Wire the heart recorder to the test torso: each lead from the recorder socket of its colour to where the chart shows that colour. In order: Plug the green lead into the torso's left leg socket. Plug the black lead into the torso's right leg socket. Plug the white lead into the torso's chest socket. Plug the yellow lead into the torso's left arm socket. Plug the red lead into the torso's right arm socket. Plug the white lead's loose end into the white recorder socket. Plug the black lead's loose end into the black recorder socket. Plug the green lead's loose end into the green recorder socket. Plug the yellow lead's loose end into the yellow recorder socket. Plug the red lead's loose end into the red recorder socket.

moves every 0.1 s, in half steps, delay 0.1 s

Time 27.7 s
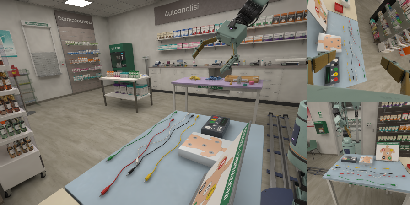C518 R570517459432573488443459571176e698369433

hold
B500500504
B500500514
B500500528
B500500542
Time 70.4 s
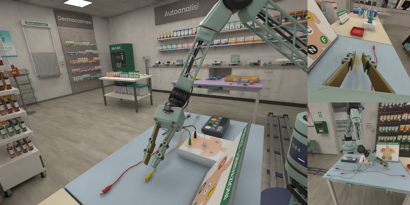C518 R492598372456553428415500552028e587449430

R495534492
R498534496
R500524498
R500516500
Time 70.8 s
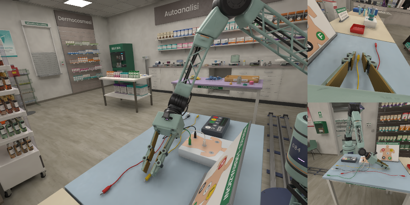C518 R491605370456553428415500552028e583455428

hold
R500504500
hold
R500500500500500500472
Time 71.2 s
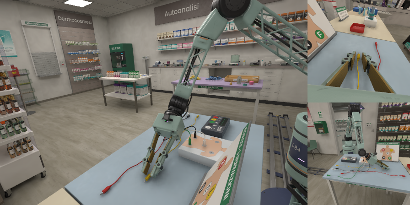C518 R491607370456553428415500552028e581456428

hold
hold
hold
hold
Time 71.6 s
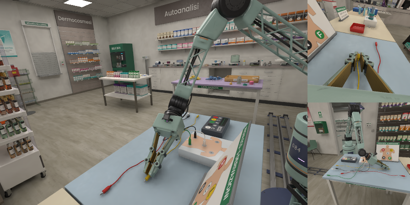C518 R491607370456553428415500552011e581456428

hold
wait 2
R502482498
R505460491502498500500
R515442472512488499500
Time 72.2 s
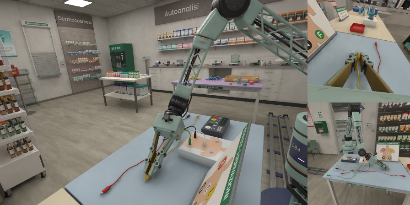C518 R491606370455553428415500552011e582456428

R525440451524478500500
R531448445530476499500
R529454451532476503500
R528460463533478505500
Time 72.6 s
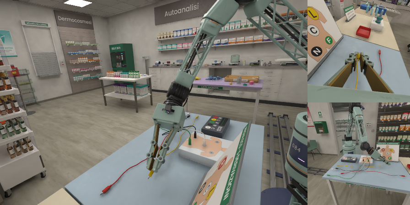C518 R495594362464562430409494542011e591443421

R527462471533478505500
R530464481535480505500
R535468490535482507500
R546474501535482507500
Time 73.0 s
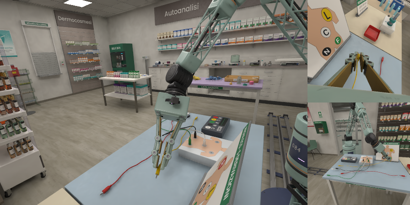C518 R501586356471576441405482524011e602432411

R555480511535482505500
R562486520536482502500
R571490527536480502500
R573490531534480501500
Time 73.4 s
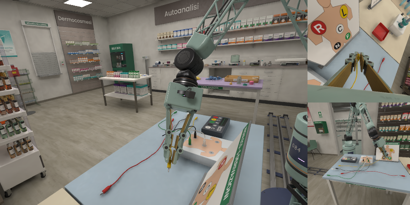C518 R512582357473586457404474507011e614422405

R574490533534478501500
R572490533534478501500
R572492533534476501500
R572494533534476501500
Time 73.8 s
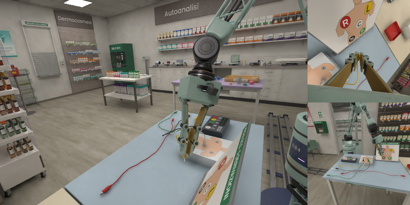C518 R526579364475593474405471486011e626414402

R572496533534476501500
R572498535534478501500
R572502535534478503500
R572504537532478503500
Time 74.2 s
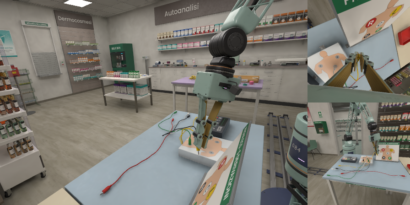C518 R541578370475596491410474464011e637408399

R570504539532476503500
R570506541530476503500
R568510541528476503500
R564512536528478503500
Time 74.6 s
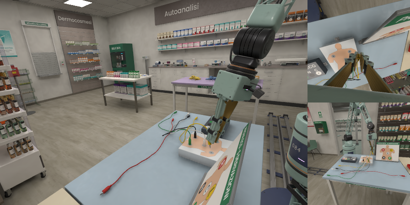C518 R555578378471596506420479444011e647403396

R553514527528478503500
R534516515532478503500
R511516505534478503500
R490518497531482505500
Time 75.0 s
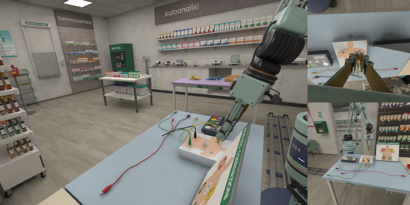C518 R565580383465592518431488429011e651402392

R476518498525486508500
R472518501515490509500
R478518502
R486514505502498502500
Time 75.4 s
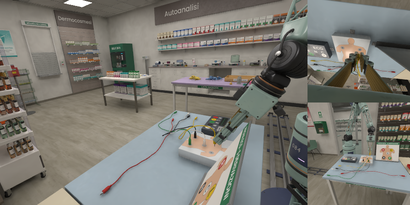C518 R561584382460586530440499420011e645407383

R494508505
hold
R500500500500500502500
hold
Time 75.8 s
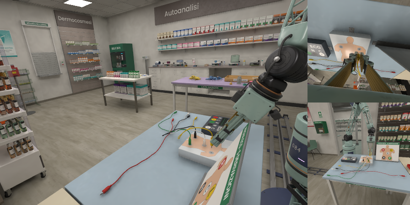C518 R560586383459586531440500420011e643408382

hold
hold
hold
R500512500500500498500
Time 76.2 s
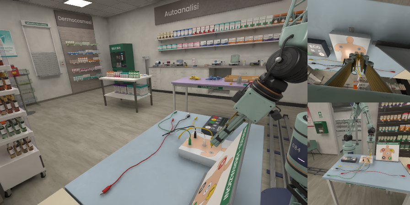C518 R560586383458585531440499420011e643408382

R500522502
R500526502500500498500
R502520500
R502518498
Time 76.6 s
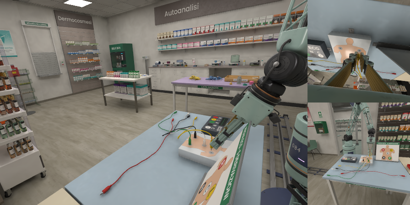C518 R560589383459586531440500420011e640410381

R500518498
R500512500
hold
hold
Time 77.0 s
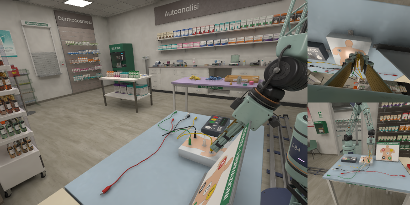C518 R560592383459586531440500420011e637412379

hold
R500512500
R500520500
R500526500
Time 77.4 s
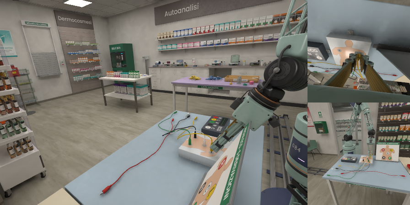C518 R560593383459586531440500420011e637412379

R500526500
R500526502
R500520502
hold
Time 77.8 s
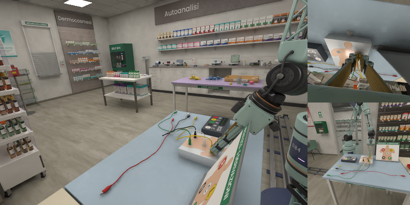C518 R560595383457585532440500420011e635414377

hold
R500508502
R500500502
R500498502
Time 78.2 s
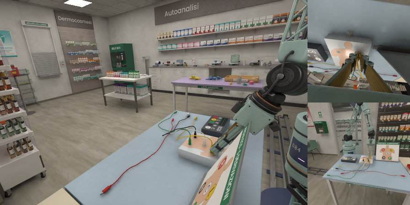C518 R560595383458585531440500420011e635414377

hold
hold
hold
R500500502500502500513
